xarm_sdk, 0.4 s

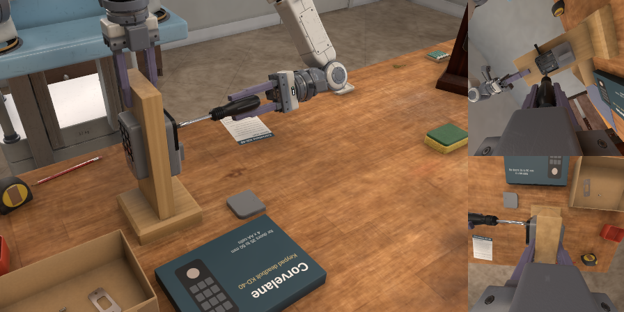R 711 8 284, 1 0 -100, 0 -100 0, 35. L 729 193 216, 2 -100 1, 36 0 -93, 29. Camera 1364 -194 649, -69 41 -60, 52 86 -1
right.set_servo_cartesian([710.7, 8.0, 284.4, 180.0, -0.6, -0.1])
right.set_gripper_position(374)
left.set_servo_cartesian([729.3, 192.8, 215.6, -89.7, 21.1, -178.5])
left.set_gripper_position(305)

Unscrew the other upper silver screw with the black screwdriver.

right.set_servo_cartesian([708.5, 9.5, 278.3, 179.9, -0.1, 0.1])
right.set_gripper_position(267)
left.set_servo_cartesian([729.6, 191.9, 224.3, -89.6, 21.1, -178.5])
left.set_gripper_position(200)
